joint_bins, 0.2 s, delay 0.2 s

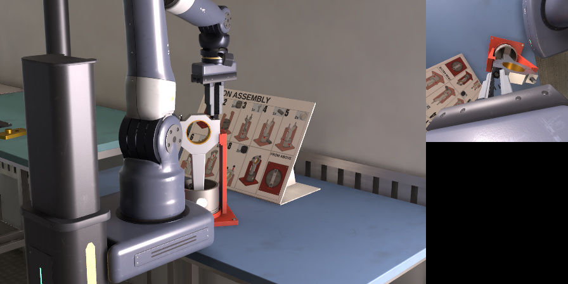R joints -16 2 107 0 72 112, 338 81 284, 0 0 -100, -99 10 0, 16. Torso joints 523. Base. Camera -855 -1075 624, 69 68 -25, 70 -72 0

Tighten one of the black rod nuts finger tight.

129 129 127 129 130 208 60 128 128 128 128
